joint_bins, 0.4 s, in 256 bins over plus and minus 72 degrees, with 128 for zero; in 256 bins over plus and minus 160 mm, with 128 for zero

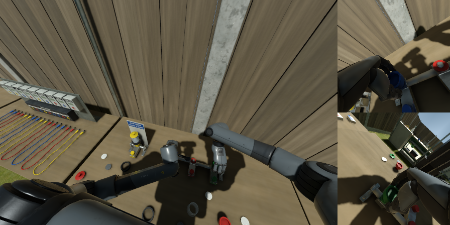R joints 56 38 -77 80 93 -99 -141, 474 -168 103, 0 1 -100, -97 -23 -1, 48, tips 16 13 124, 26 77 125, 6 78 125, -15 74 121. L joints 6 28 -52 107 -12 -73 70, 473 94 98, 0 -1 -100, -99 -17 1, 48, tips 17 -16 123, 27 -81 125, 6 -80 125, -15 -75 121. Torso joints 835. Base. Camera 130 24 775, 70 21 -68, 29 -96 0

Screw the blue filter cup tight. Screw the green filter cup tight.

122 135 138 128 141 141 159 80 130 145 124 127 118 126 128 123 127 128 127 128 134 149 124 136 155 156 95 79 129 113 124 127 137 126 128 135 127 128 132 128 128 128 128 128
